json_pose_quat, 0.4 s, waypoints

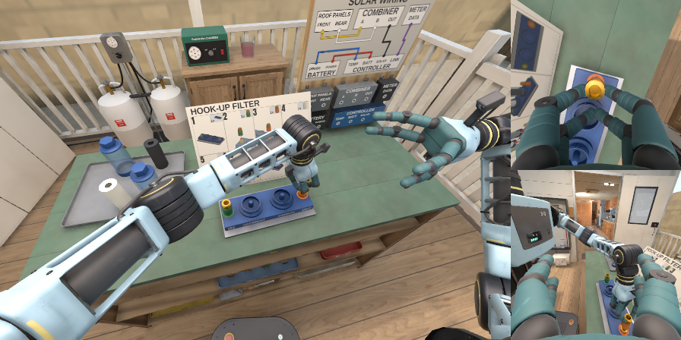R 391 -264 1235, -9 99 -7, 99 9 6, 112, tips 19 -66 131, 19 66 131, -19 66 131, -19 -66 131. L 499 -160 983, 10 -20 -97, -88 -47 0, 18, tips 18 16 131, 19 -19 132, -19 -6 127, -19 4 127. Base. Camera 131 -5 1486, 65 -2 -76, -3 -100 0
{"right": {"position": [0.391, -0.264, 1.235], "rotation": [0.490, -0.478, -0.554, -0.475], "gripper": 0.112, "thumb": [0.019, -0.066, 0.131], "index": [0.019, 0.066, 0.131], "middle": [-0.019, 0.066, 0.131], "ring": [-0.019, -0.066, 0.131]}, "left": {"position": [0.499, -0.160, 0.983], "rotation": [0.061, 0.851, -0.513, 0.097], "gripper": 0.018, "thumb": [0.018, 0.016, 0.131], "index": [0.019, -0.019, 0.132], "middle": [-0.019, -0.006, 0.127], "ring": [-0.019, 0.004, 0.127]}, "base": [0.000, 0.000, 0.000]}

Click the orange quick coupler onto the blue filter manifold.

{"left": {"position": [0.498, -0.161, 0.981], "rotation": [0.060, 0.849, -0.513, 0.116], "gripper": 0.004, "thumb": [0.018, -0.005, 0.121], "index": [0.016, 0.016, 0.113], "middle": [-0.019, 0.013, 0.116], "ring": [-0.019, -0.015, 0.115]}}
